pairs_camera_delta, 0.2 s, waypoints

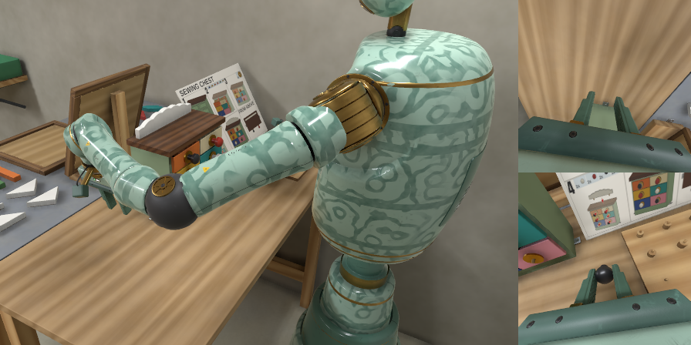R -3 -32 1373, -67 36 65, 54 -37 76, 28. L -331 79 990, 7 73 68, -89 -26 37, 35. Base. Camera 716, 5 -87 -49

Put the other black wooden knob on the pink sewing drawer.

R: position x=-30 y=+22 z=-37 rotation rx=+5.9 ry=-4.9 rz=+6.4 grip=-28 | L: position x=+0 y=+0 z=+0 | base forward=+0 left=+0 turn_left=+0.0
